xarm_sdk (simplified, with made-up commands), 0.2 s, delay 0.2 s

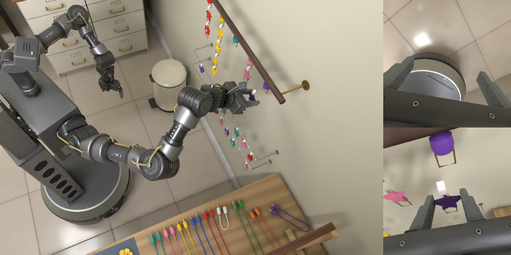R 590 -637 1177, 82 -33 -47, -38 -93 0, 44. L 420 131 577, 0 0 -100, 39 -92 0, 110. Base. Camera -29 -882 2085, 36 30 -88, 70 -71 4
right.set_servo_cartesian([589.6, -636.9, 1176.5, -179.8, -61.9, -22.3])
right.set_gripper_position(337)
left.set_servo_cartesian([419.8, 130.9, 577.1, -180.0, 0.1, 23.0])
left.set_gripper_position(850)
base.move(0.0, 0.0, 0.0)

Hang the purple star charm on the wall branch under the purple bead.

right.set_servo_cartesian([586.5, -648.9, 1188.5, -180.2, -62.0, -22.2])
right.set_gripper_position(333)
left.set_servo_cartesian([419.9, 130.9, 577.0, -180.0, 0.1, 23.0])
